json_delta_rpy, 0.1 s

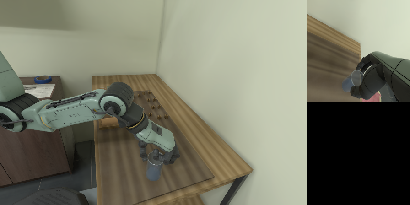R 188 -563 912, 0 0 -100, 32 -95 0, 52, tips 20 19 148, 31 90 150, 8 91 150, -13 48 75. Base. Camera -159 -619 1331, 84 21 -50, 30 -95 10

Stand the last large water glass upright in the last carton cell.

{"arm": {"position": {"x": 10.3, "y": 9.0, "z": 8.1}, "rotation": {"roll": -0.1, "pitch": 0.0, "yaw": -1.0}, "grip": 0.32, "ring": {"ring_x": 0.0, "ring_y": 0.0, "ring_z": -1.7}}}
